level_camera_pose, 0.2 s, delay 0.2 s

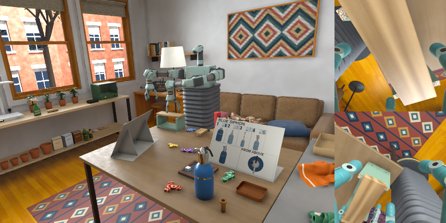R -197 426 2160, -1 100 -2, 61 3 79, 100, tips 0 -58 147, 51 29 146, -51 29 146. L 5 522 2022, 0 100 0, -54 0 -84, 135, tips 0 75 146, 65 -38 147, -66 -38 146. Base. Camera 705, -2 26 97, 100 7 0
R451607790499600498561503579100t500500500i500500500m500500500 L501631756500600500446500416135t500500500i500500500m500500500 B500500500

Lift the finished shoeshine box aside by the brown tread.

R445602795499600498562502579101t500499500 L501631756500600500439500421135i500500499m500499500
